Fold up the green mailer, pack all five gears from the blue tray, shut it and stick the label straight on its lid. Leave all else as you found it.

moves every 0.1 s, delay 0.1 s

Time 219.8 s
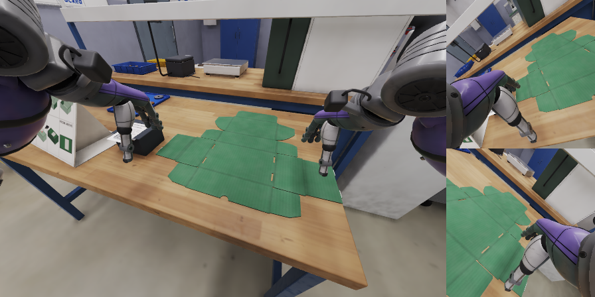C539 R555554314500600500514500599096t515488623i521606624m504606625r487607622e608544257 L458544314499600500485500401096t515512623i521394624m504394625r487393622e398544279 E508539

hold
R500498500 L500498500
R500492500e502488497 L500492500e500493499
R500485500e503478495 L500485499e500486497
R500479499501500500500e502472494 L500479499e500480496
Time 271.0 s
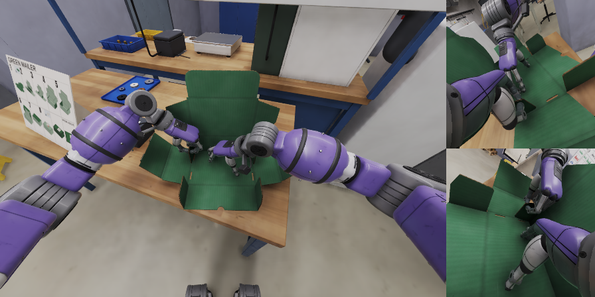C550 R501613324498600502417498556096t515489623i521602625m505606624r488605622e589566276 L472603332501600501400501500000t517463606i519449608m507455563r489457556e412570273 E500550

hold
L500498507t501496498i501504498
L500493514t500499500i500501500
L501491518t500501500i500499500
L501489518t500502500i499498500
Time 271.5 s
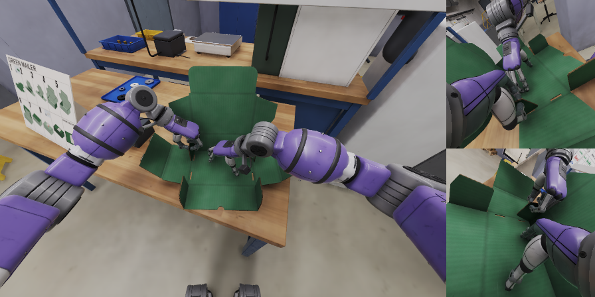C550 R501613324498600502417498556096t515489623i521602625m505606624r488605622e589566276 L472600336500600500400500500000t517464606i519448608m507455563r489457556e414568277 E500550

L501476511t500503500i499497500
L500461501t500503501
L498461485t500508501i499490500m500501504r500501504
L497470470t500510500i499486500m500502507r500501505
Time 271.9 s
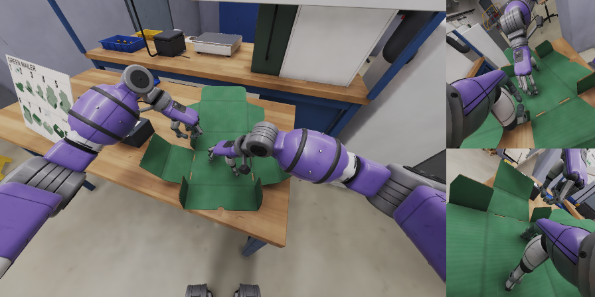C550 R501613324498600502417498556096t515489623i521602626m505606624r488605622e589566276 L472586334500600501400500500007t517470607i518440608m507456565r489458558e413563279 E500550

L497482459t500507499i499489500m500502507r501501505
L496490453t500502500m499500506r501501505
L496497451t500499500m499499504r500501505e473503473
L497501452m500499503r500501504
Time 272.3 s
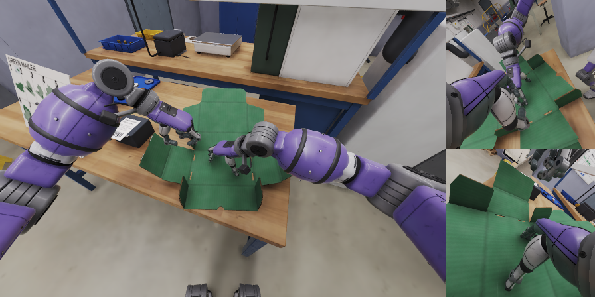C550 R501613324498600502417498556096t515489623i521602626m504606624r488605622e589565276 L470581314500600501400500500014t517474607i517432608m506457573r490459565e403564269 E500550

L499509453
L500516455m500500501
L501525460
L501533468
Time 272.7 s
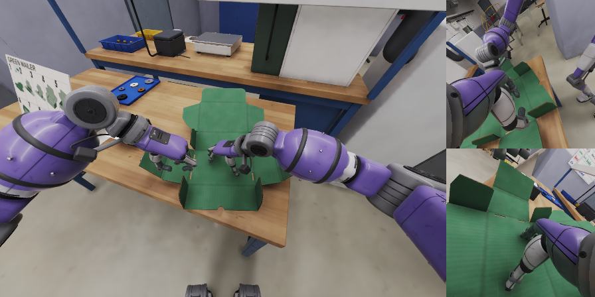C550 R501612324498600502417498556096t515489623i521602626m504606624r488605622e589565276 L470589296500600501400500500014t517474607i517432608m506457574r490460566e394566256 E500550

L500541482
L500544493
L500529499
L500512500
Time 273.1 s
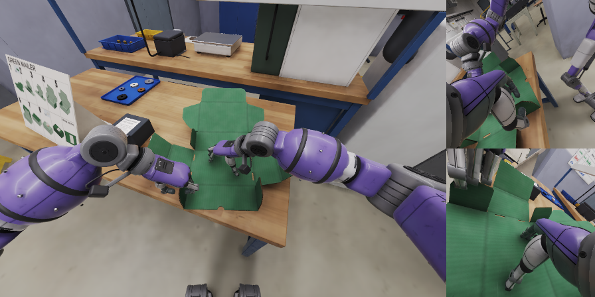C550 R501612324498600502417498556096t515489623i521602626m505606624r488605622e589565276 L470603292500600500400500500014t517474607i517432608m506457574r490460566e393570247 E500550

hold
hold
L500502501t500495500i500505500
L500503501
L500504501i500505500
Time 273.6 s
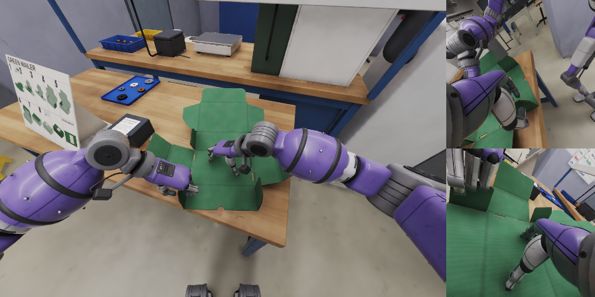C550 R501612324498600502417498556096t515489623i521602626m505606624r488605622e589565276 L470604292500600500400500500011t517471607i517435608m506457574r490460566e393570247 E500550

L500503501i501506500
hold
Lt500498500
Lt500497500i500504500
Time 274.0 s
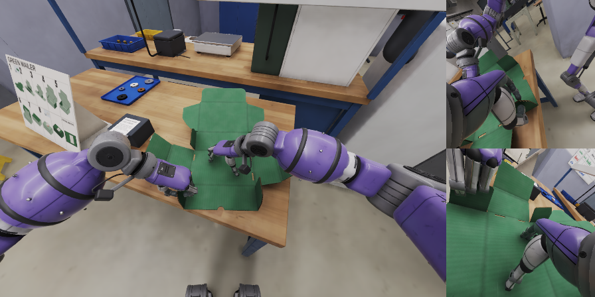C550 R501612324498600502417498556096t515489623i521602626m505606624r488605622e589565276 L470604292500600500400500500004t517468607i518441608m506457574r490460566e393570247 E500550

Lt500497500i500506500
Lt501496500
Lt500501499i500501499
Lt501499498i501502498m500500499r500500499
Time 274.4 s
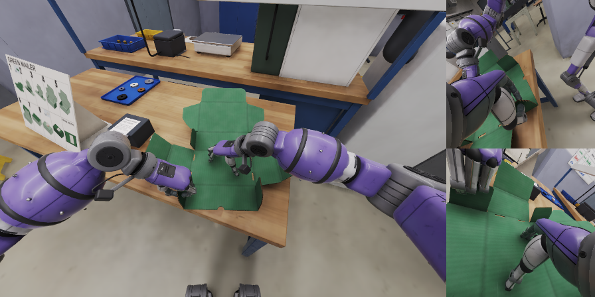C550 R501612324498600502417498556096t515489623i521602626m505606624r488605622e589565276 L470604292500600500400500500000t517466606i519446608m506457574r490460566e393570247 E500550

Lt501496497i501504497m500500497r500500497
Lt501493496i501506496
Lm500500497r500500497
Lt501492497i501505498m500500497r500500497
L501499501m500500497
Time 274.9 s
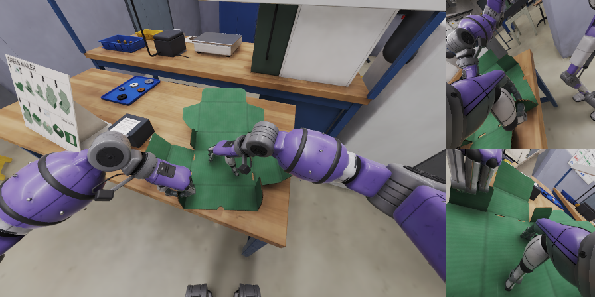C550 R501612324498600502417498556096t515489623i521602626m505606624r488605622e589565276 L470605292500600500400500500000t518465605i520450605m506455571r490460562e393570247 E500550

L501498502m500500497r500500497
L501498503m500500497
L501496505m500500497r500499497
L501494508m500500497
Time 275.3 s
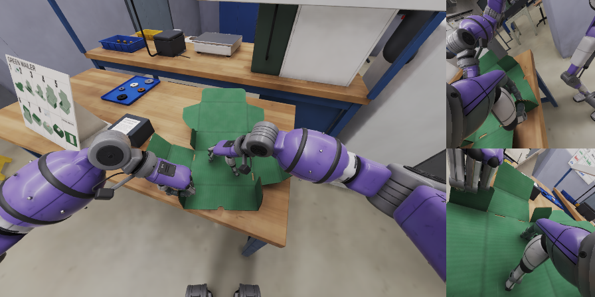C550 R501612324498600502417498556096t515489623i521602626m505606624r488605622e589565276 L470604293500600500400500500000t518464606i520450606m506455568r490460559e393570248 E500550

L500492512m500500497r500499498
L500490516t501492496i501507496m500500497r500499499
L500490519
L501491522m500500498r500499499
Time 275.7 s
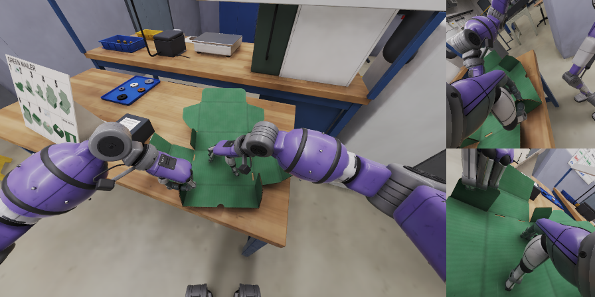C550 R501612324498600502417498556096t515489623i521602625m504606624r488605622e589565276 L471600298500600500400500500000t518464606i519449607m506455564r490458557e396570253 E500550

L501492524
L501495525
L500498526
L500502526
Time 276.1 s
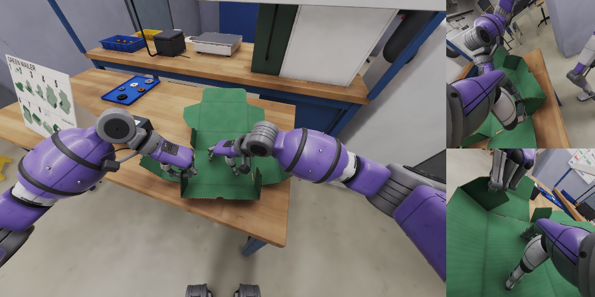C550 R501612324499600502417498556096t515489623i521602625m504607624r488605622e589565277 L471598308501600500400501500000t518464606i519450607m506455563r490457556e400570259 E500550

L500504525
L500507523
L501509522
L500512521
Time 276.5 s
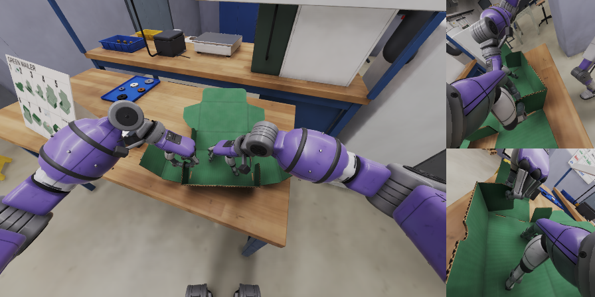C550 R501612324499600502417498556096t515489623i521602625m504607624r488605622e589565277 L471600317501600500400501500000t518464606i519449607m506455562r490457556e404571265 E500550

L500513519
L500509512
hold
hold
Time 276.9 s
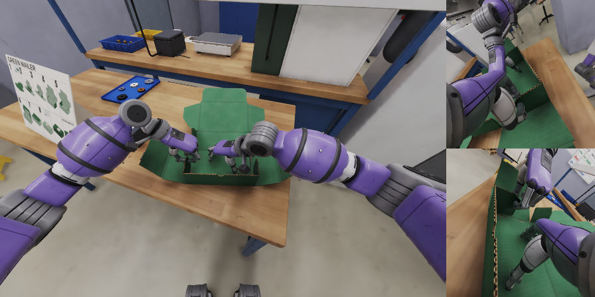C550 R501612324499600502417498556096t515489623i521602625m504607624r488605622e589565277 L472603322501600500400501500000t518464606i519449607m506455562r490457556e407572267 E500550

L500501502
R502507498t500504501i500498500m500495501r500492500
R503497498497502499500t500515504i500492502m500492502
R503486499497505499500t501527504i500486503m500488502
R502476500496510500500t502534502i499483502m500487501
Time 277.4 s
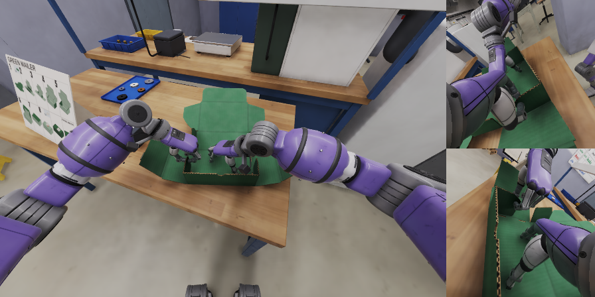C550 R502610323499600500419500559076t515504627i521591628m504599626r488597622e589565276 L472603322501600500400501500000t518464606i519449607m506455562r490457556e407572266 E500550

R502471500495515501500t501526500r500499500
R502471500495518502500t501516498i500494499m500494500r500497500 Lt500493497i502508495
R502471499496519502500t499474497i501521496m500498499r500496500
R503472496495519501500t499475497i501518496m500494499r500491500
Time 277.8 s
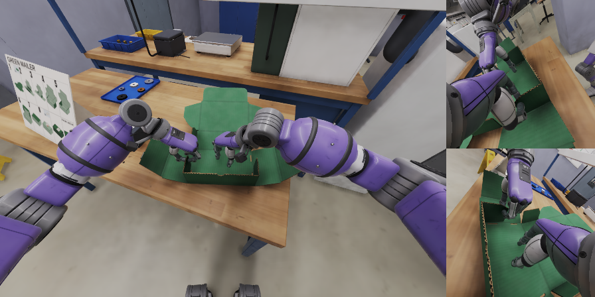C550 R503598323496600494436502577046t516523627i520580629m504590626r488594622e589562278 L472603322501600500400501500000t518464606i519450607m506455562r490457556e407572266 E500550

R504474492495519501500t499486498i501512496m500489500r500488500e499491506
R505478486495519501500t500504499i500500497m500488500r500488500
R506482481495519501500t500511500i500494499m500488500r500488500
R506488478495518502500t500511500i500489500m500488500r500488500
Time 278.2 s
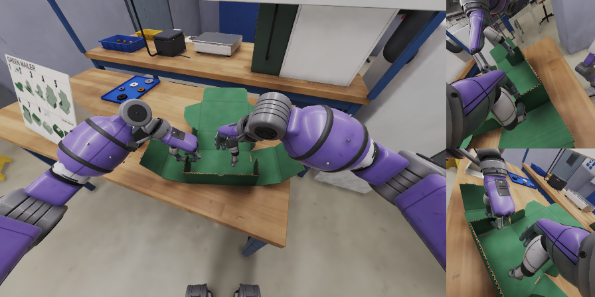C550 R504588317491599488460507591056t515512625i521590625m504576625r488580622e589560280 L472603322501600500400501500000t518464606i519450607m506455562r490457556e407572266 E500550

R506495475495518502500t500510500i500488500m500495500r500488500
R506500472495518501500t500510500i500488500m500495500r500495500
R505504474495517501500t500503500i500488500r500496500
R502514484497511500500t500504500i500490500
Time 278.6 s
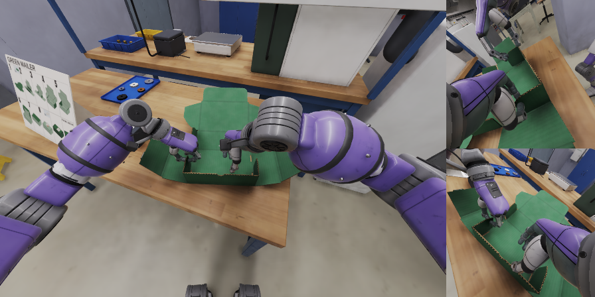C550 R506587307486598486481512598034t515523625i521576625m504569625r488570622e588563278 L472603322501600500400501500000t518464606i519450607m506455562r490457556e407572266 E500550

R500524494
R500528500499500500500t500509498i500496499m500497499
R501526500t501519495i500491498m500493498r500494500
R500519501t500504500i500495500m500495500r500495500
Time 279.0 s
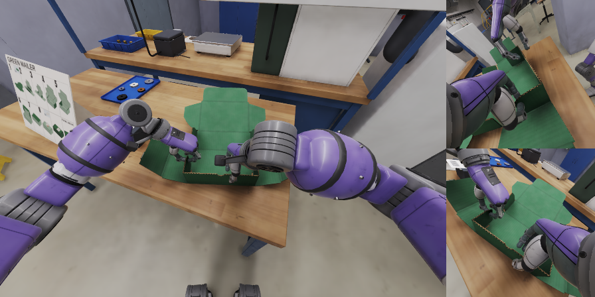C550 R507597304484597484488514598016t515533623i521565625m504564624r488566622e589568274 L472603322501600500400501500000t518464606i519450607m506455562r490457556e407572266 E500550

R499511502t500499502i500493501m500497501r500494500e502501498
R500505502t499496502i500498501m500497501r500495500 Lt499493498i502508494
Rt500502500i500496500m500496500
Rt500507498i500496499m500498499
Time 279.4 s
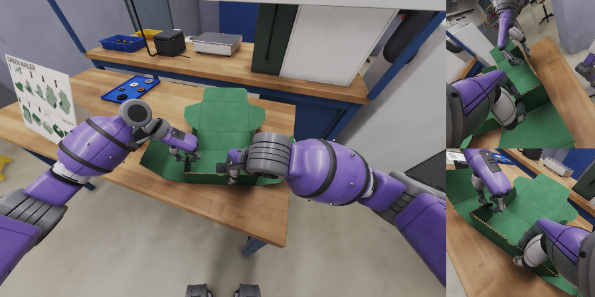C550 R507600305484597484488514598011t515533624i521559625m504560625r488559622e590568273 L472603322501600500400501500000t518464606i519450607m506455562r490457556e407572266 E500550

Rt502516495i500490497m500496498r500495500
R500501500t500502500i500496500m500496500r500495500
R500502500t499494502i500502501r500494500
R499503500m500497501
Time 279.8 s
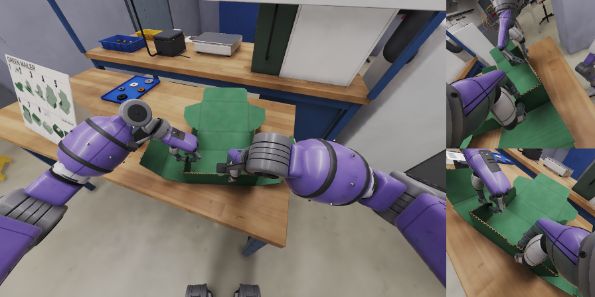C550 R507600305484597484488514598003t515537624i521556626m504555625r488553622e590568273 L472603322500600500400500500000t518464606i519450607m506455562r490457556e407572266 E500550

Rm500496501
R500502500t500502499i500498499m501500500r500498500
Rt502515495i499491497m501498498
Rt503526490i499485494m501495496
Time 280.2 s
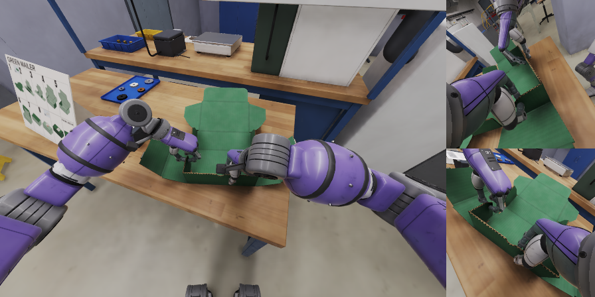C550 R507601305484597484488514598004t515536624i521556625m504554625r488551622e590569273 L472603322501600500400501500000t518464606i519450607m506455562r490457556e407572266 E500550

Rt504528487i499483493m500492496
Rr501496498
R500504500t503526487i499483492r501494497
R500508500
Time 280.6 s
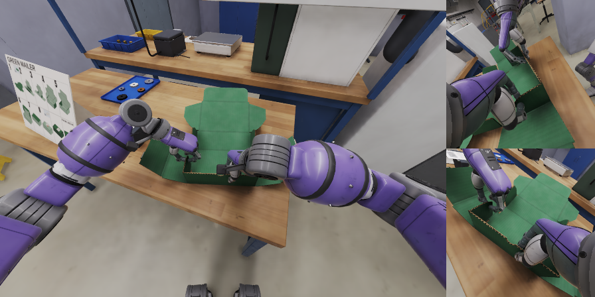C550 R507602305484598485488513598000t516540623i520553624m504552624r488549621e590569273 L472603322500600500400500500000t518464606i519450607m506455562r490457556e407572267 E500550

R500509500r500496498
Rt503527487i499484493
R500508500
hold
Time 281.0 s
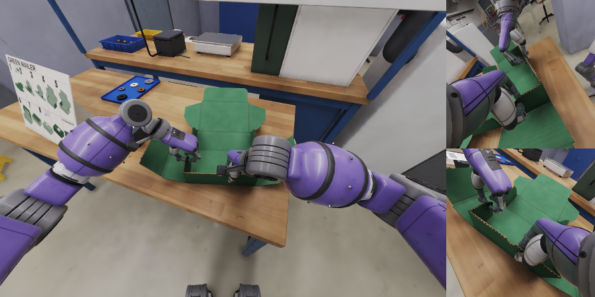C550 R506602305484598485487513598000t515540623i517552624m504551623r487548621e590569273 L472603322500600500400501500000t517464606i519449607m506455562r490457556e407572267 E500550

hold
L500500500t500495498i502507495
L500499500t500498499i501502498
Lt500501500i500499500
L500498501500499500500t500501500i500499500
L500490501499493500500t500502500i499498500
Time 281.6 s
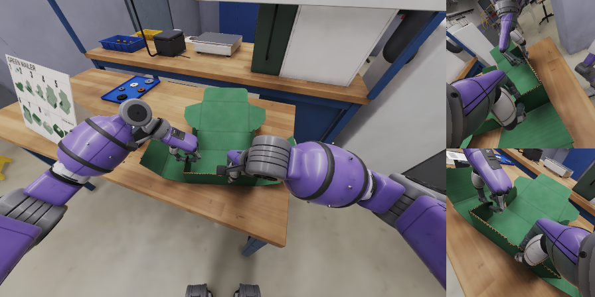C550 R506602305484598485487513598000t515539623i517552624m504551623r487548621e590569273 L472603322500600500400500499000t517465606i519448607m506455562r490457556e407572267 E500550

L500480501499487500500t500503501i499498500
L499475501499484500500t500506501i499493500m500500502r500501502
L499475502499483499500t499510500i498486500r500501505
L498476503499482499500t499510500i498485500m500501507r500501505
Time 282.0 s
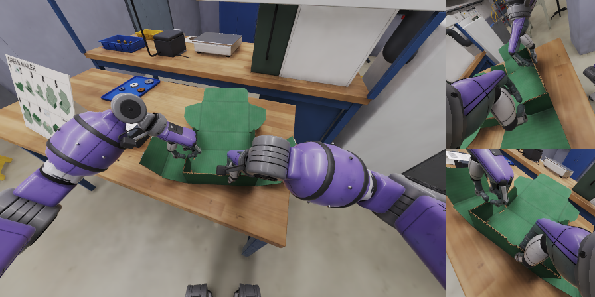C550 R506602305484598485487513598000t515539623i517552624m504551623r487548621e590569273 L471595322500600499402500481005t517470607i519443607m506455564r490458557e404569266 E500550

L498476504499483499500m500500506r500501506
L497476506498484499500t500501499m500500506r500501505
L495477508498483500500m500501505r500501504
L494478509499483500500m500501504
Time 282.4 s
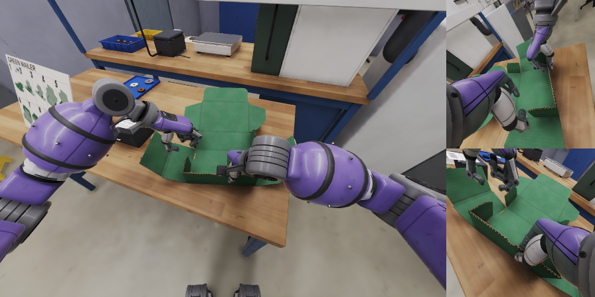C550 R506602305484598485487513598000t515539623i517552624m504551623r487548621e590569273 L470583324502600497411501454018t517477606i517430607m506456572r490460565e402566267 E500550

L494477509499483499500
L494478509499483499500
L494479509499484500500
L497488505499491500500
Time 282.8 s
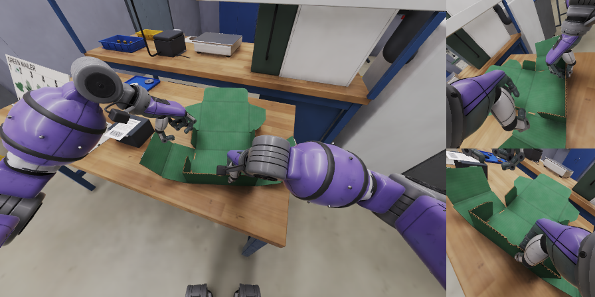C550 R506602305484598485487513598000t515539623i517552624m504551623r487548621e590569273 L468575327503600497423501436018t517476606i517430607m506457574r490460566e402563269 E500550

hold
Rt503528486i503484493r501498499 L500500501
L500500501500500500500
hold
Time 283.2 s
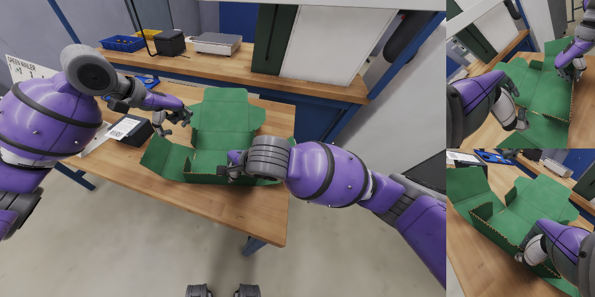C550 R506602305484598485487513598000t515539623i517552624m504551623r488548621e590569273 L467573328504600497427500432018t517476606i517430607m506457574r490460566e402562270 E500550

hold
L500501501
Lt500504505i499492504m500499505r500500502
Lt501520514i499473508m499488524r499500513
Lt500539512i501458506m497454539r497475542
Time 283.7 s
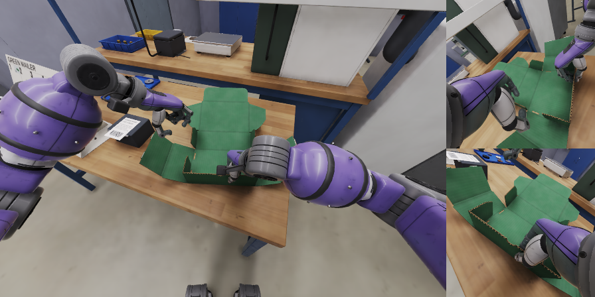C550 R506602305484598485487513598000t515539623i517552624m504551623r488548621e590569273 L467573328504600497427500432043t517489617i516411615m505450592r490461576e402562270 E500550

Lt497551496i504452494m498423528r497438546
Lt496538488i502470492m499428506r498413519
Ri503484492m500495498r500499500 Lt497520488i504485493
Lt501506494
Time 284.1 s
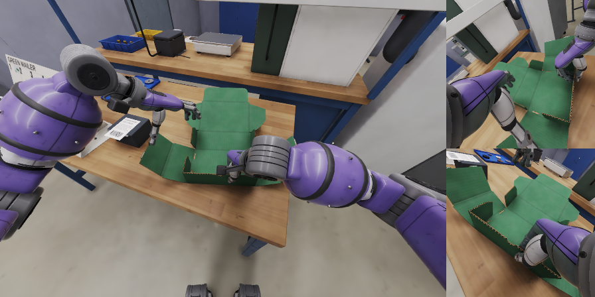C550 R506602305484598485487513598000t515539623i517552624m504551623r488549621e590569273 L467573328504600497427500432096t514535608i520372608m504372609r487374607e402562270 E500550

Lt501502497i502498499r501491495
L501501502499499500500t501497502i500502502m500502502r500501502
L503504507498493500500t500490508i500508507m500508507r500508508
L506506513497486501500t500489509i500512510m500511510r500512510
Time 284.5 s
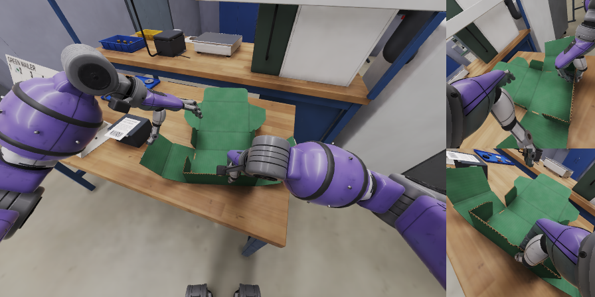C550 R506602305484598485488513598000t515539623i517552624m503551623r488549621e590569273 L468574329504600495432499427096t515529612i521376612m504375613r487376611e403563270 E500550

L507507516497483501500t500491507i500512509m500511509r500512509
L507508517497482501500t500494504i500506504m500505504r500506504
L507508516496482500500t500496502i500505503m500505503r500504502
L507508516496482500500t500497502i500501501m500501501r500502501
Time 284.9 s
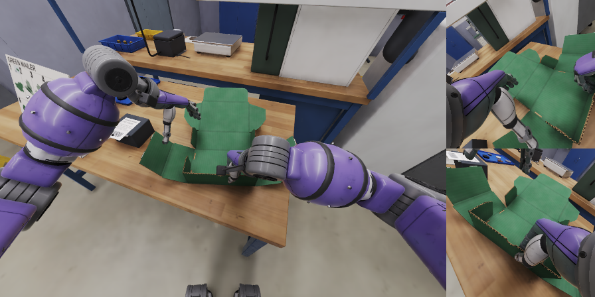C550 R506602305484598485488513598000t515539623i517552624m503551623r488549621e590569273 L471577336505599490453494412096t515521618i521385619m504384620r487385617e408564275 E500550

L507508516497482501500t500504498i500503502m500502501
L507508516497483501500i500501501m500502501
L507508516496483501500t500499500
Rt502529486i503483492m501496498 L507509516496483501500t500495502i500503501m500501500
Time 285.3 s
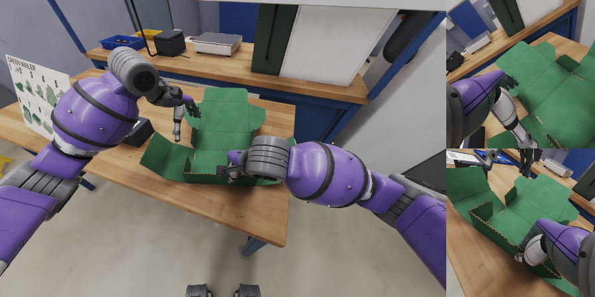C550 R506602305484598485488513598000t515539623i517552624m503551623r488549621e590569273 L474580342507599486477488403096t515522618i521387620m504386621r487386617e415564280 E500550

L507510515497482501500t500499501i500501500m500500501
L506511514497482501500t500499500i500501500
Ri502485493 L506512513497482501500t500495502i500503501m500502501
L505514512497484501500t500497501i500499500m500501500
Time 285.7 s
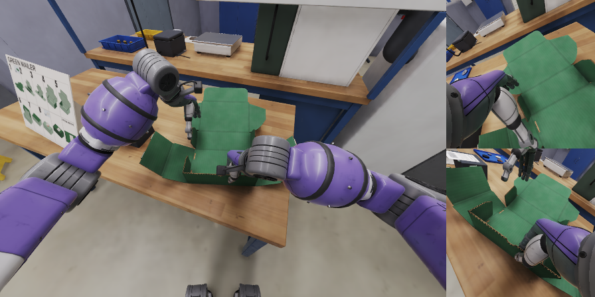C550 R506602305484598485488513598000t515539623i518552624m504551623r488549621e590569273 L476584347509598484501484401096t515520619i521389621m504386622r487386617e423565283 E500550

L504516509498489500500t501500500i500498499
L502517506499494500500
L501519502499497500500t500501500m500499500
L500517501
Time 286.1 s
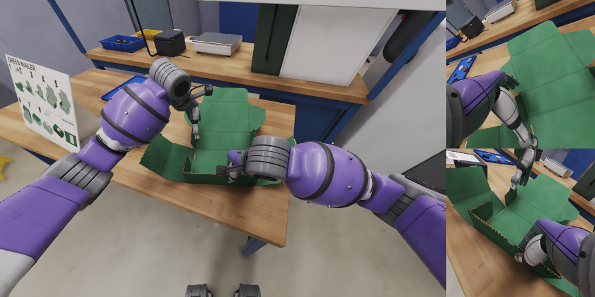C550 R506602305484598485488513598000t515539623i518552624m504551623r488549621e590569273 L478591350511598483512481402096t516519619i521387620m504387622r487386617e426567284 E500550

L500511501
L500505501
hold
hold
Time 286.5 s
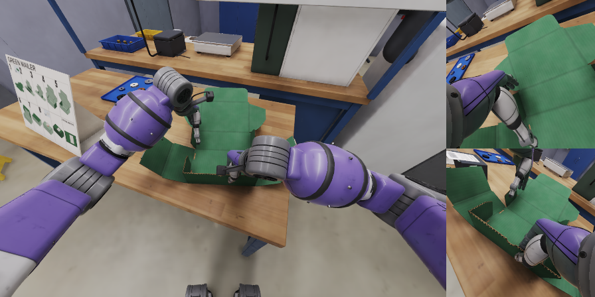C550 R506602305484598485488513598000t515539623i518552624m504551623r488549621e590569273 L478593350511598482512481403096t515519619i521387620m504386622r487386617e426568283 E500550

L499502495498500500500
L498503489496501500500
L498501487498501500500
L500498487503500500500
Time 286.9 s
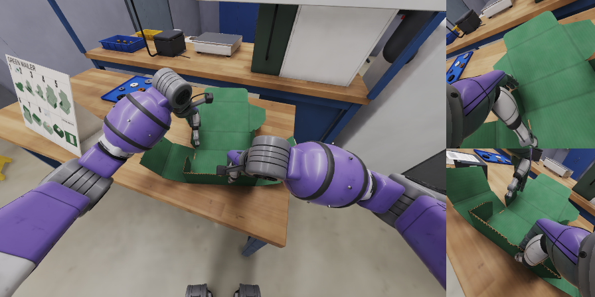C550 R506602305484598485488513598000t515539623i518552624m504551623r488549621e590569273 L477593345511597481511479403096t515519619i521387620m504385621r487386617e425569281 E500550

L500496484507499501500e486505489
L499496481508500501500
L499497480507500501500m500502500
L499497480506500501500m500503500
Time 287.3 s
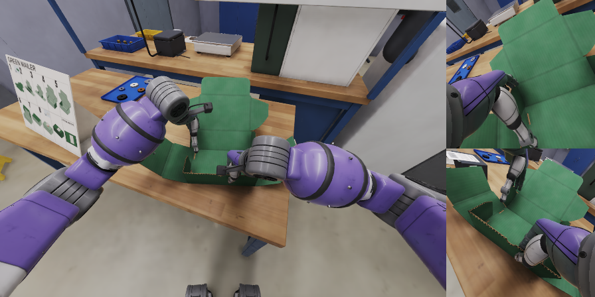C550 R506602305484598485488513598000t515539623i518552624m504551623r488549621e590569273 L477592338510599491512490401096t515519619i521387620m504384621r487386617e419572276 E500550

L499498480504500501500
L499499479502500500500m500504501
L499501479
L499502480m500505501
